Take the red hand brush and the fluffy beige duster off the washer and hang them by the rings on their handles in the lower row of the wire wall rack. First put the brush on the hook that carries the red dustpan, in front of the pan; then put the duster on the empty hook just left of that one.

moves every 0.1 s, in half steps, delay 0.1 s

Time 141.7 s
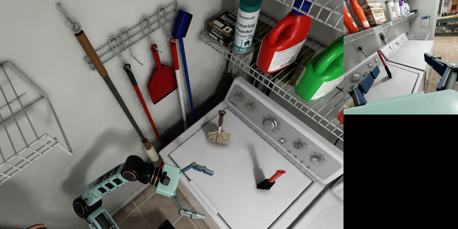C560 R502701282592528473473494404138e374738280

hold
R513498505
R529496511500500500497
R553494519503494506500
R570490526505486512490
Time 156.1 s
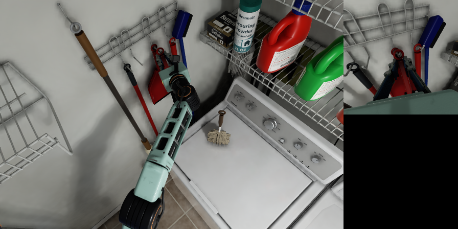C560 R464661409463520591592493539018e458650264

R494502505515500513500
R493502504514500512500
R494504505512500510500
R493504507512498510500
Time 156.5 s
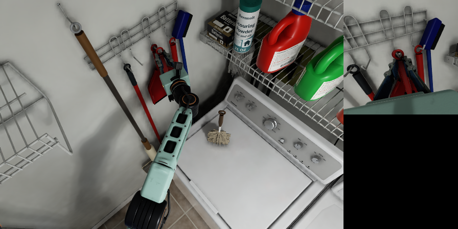C560 R463661410462507592592497538018e460650263

R495506507511500509500
R497508506510500508500
R497504503505500506500
R500502500
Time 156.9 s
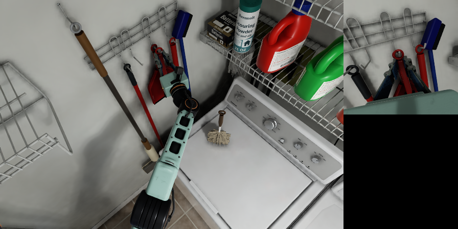C560 R462662412462497592592500538018e463652264

R499500499500500500500
hold
R500500500
hold
R500504500
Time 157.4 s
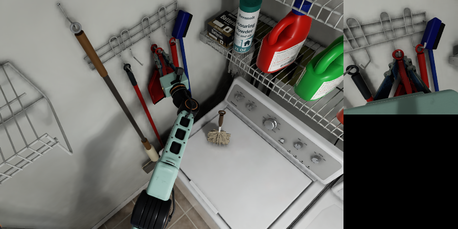C560 R461662412462497592592500538018e463652264

R500508500500500500515
hold
hold
hold
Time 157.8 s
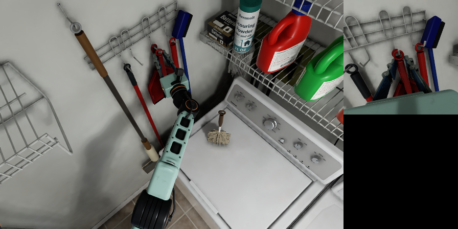C560 R461663412462497592592500538033e463653264

hold
R500502500
hold
hold
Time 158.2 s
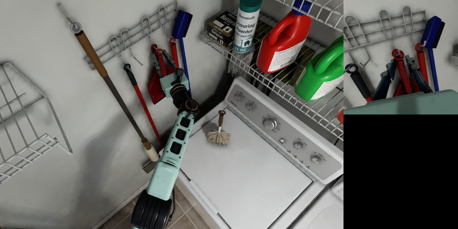C560 R461663412462497592592500538034e463652264

hold
R508500482
R517500460
R527502443
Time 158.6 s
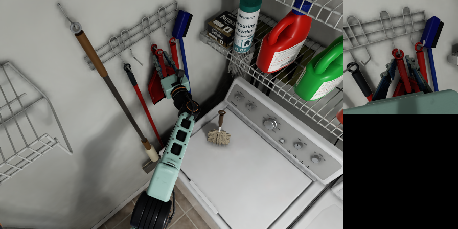C560 R463664409462497592592500538034e463652263

R533508432500500500509
R543520426497504500500
R552530418494510500523
R558538415494512500500
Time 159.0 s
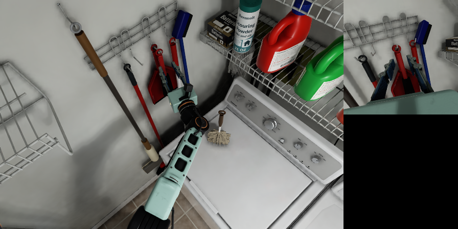C560 R472668391466498594594501534048e462643249

R559544416493514501515
R562550419492516500500
R562552422493516498500
R563554424494514500500
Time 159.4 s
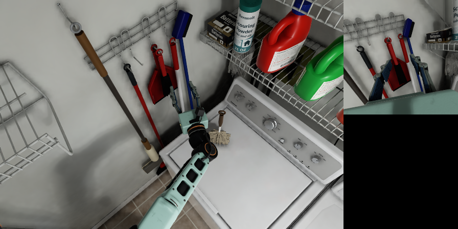C560 R484676375476502597597502524063e459639241

R563558429494514500500
R565562432496516498500
R565566435496516498500
R565568441497516500500
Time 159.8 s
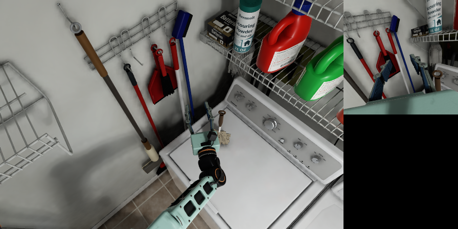C560 R498689360488505599599502512063e458637235

R565572446499516499500
R564576455500514497500
R561576466501514499500
R555574480500514500500
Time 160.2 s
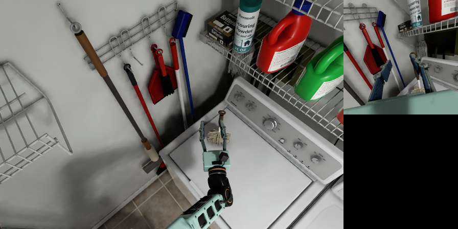C560 R512705349499505600600500501063e464640236

R543566491499510499500
R528548499
R518534502500502500500
R508516503
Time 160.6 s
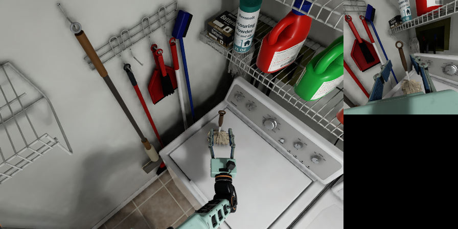C560 R521718347505505600600500495063e474646240

hold
hold
R501500516
R503502533500500500494
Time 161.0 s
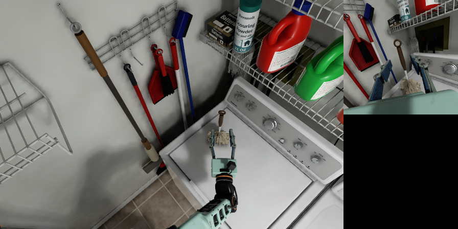C560 R521719347506505600600500494063e476647241

R505506544
R503504548500500500481
R502504550
R503502548500502500490
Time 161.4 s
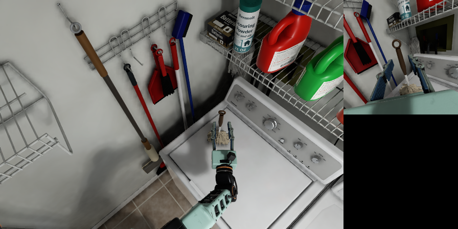C560 R522720357505505600600500495046e478650245

R502502538
R502502526
R501500513
hold
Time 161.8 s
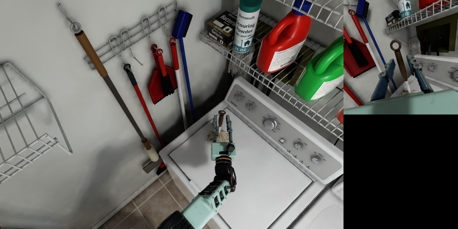C560 R523721365506505600600500494042e479653250

hold
R500500500500500500460
R500500500500500500460
R500500500500500500460
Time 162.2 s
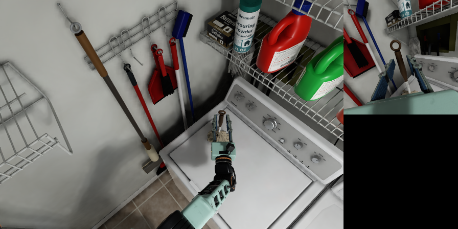C560 R523720365506505600600500494039e479653250

R500500500500500500465
R500500500
hold
hold
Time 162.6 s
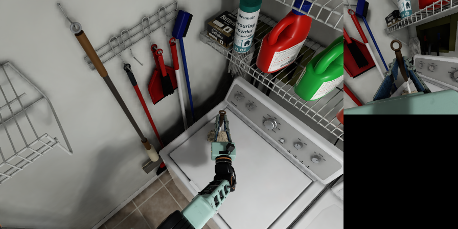C560 R523720365506505600600500494018e479653250

hold
R497482500
R493460501497498500500
R481440506494490500500
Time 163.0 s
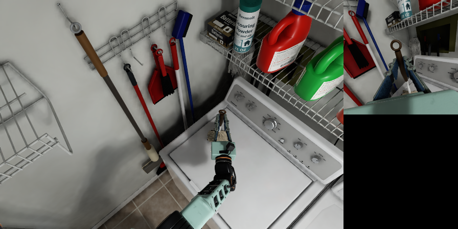C560 R522718365506505600600500494018e478652249

R468428513493482498500
R454422518490474498500
R441420521487470498500
R431424525485468498500
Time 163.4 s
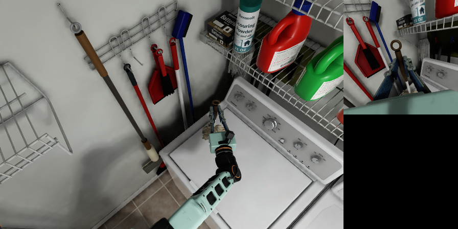C560 R514702368490512599600500510018e472646245

R425430528485466498500
R422436527486468497500
R417438527486468497500
R414440527486470497500
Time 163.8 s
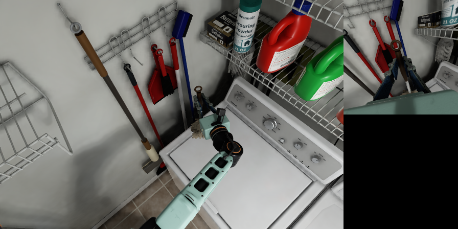C560 R497687374468525591594500533018e467644245

R412442528487472495500
R415446526489474497500
R414446524489474497500
R413444523490474495500
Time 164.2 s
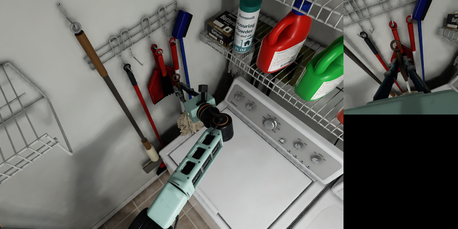C560 R476673380449537577584502555018e463646253

R416448520490478495500
R427454515492482497500
R440460511494486497500
R457470509497490497500
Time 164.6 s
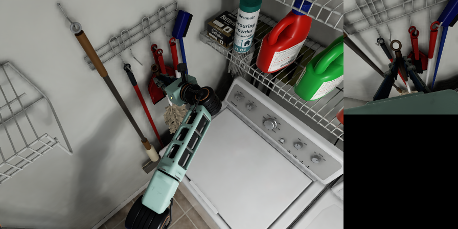C560 R461663384441544568576503565018e462649259

R471480504499492499500
R486488502
hold
hold
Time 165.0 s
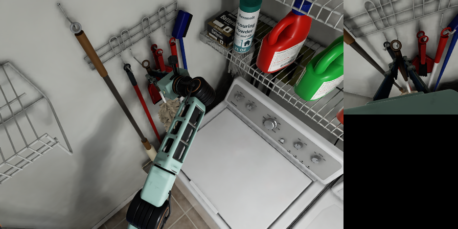C560 R455660385438545564573503568018e461652264

hold
R499500501
R496504504
R494506505500498500500
R493506504
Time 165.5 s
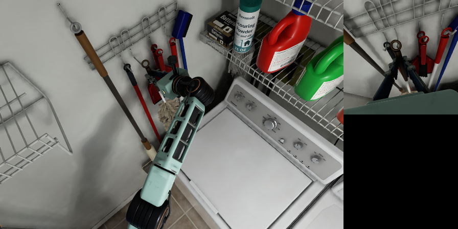C560 R455660385438545564573503568018e461652264

R493506507499498501500
R491504505499496501500
R493506507
R494506508
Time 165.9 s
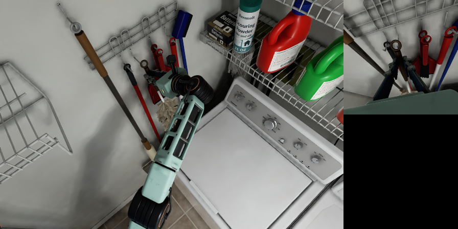C560 R453661386436545562571504570018e461653266

R493504507500498500500
R494506505
R495508507500500500500
R495506507
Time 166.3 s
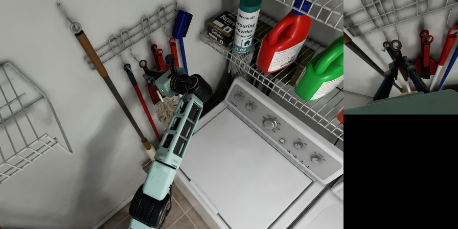C560 R452663388435545562570504571018e461655268

R494506505
R497508506
R496508504
R496510504
